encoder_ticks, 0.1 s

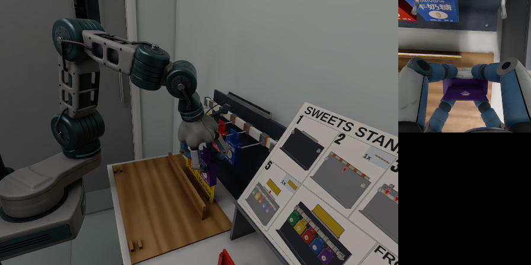R joints -37 91 7 103 -30 55 108, 516 -144 1044, 35 2 -94, -65 -72 -25, 37, tips 0 -28 156, 27 0 156, 0 28 156, -28 0 156. Torso joints 580. Base. Camera 223 -620 1400, 43 79 -43, 89 -45 7
1624,3078,2126,3220,1706,2669,3273,37,0,-28,156,27,0,156,0,28,156,-28,0,156,580,0,0,2048

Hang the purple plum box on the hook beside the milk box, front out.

1692,2959,2192,3081,1712,2752,3351,23,0,-23,155,20,0,153,0,20,153,-19,0,153,580,0,0,2048
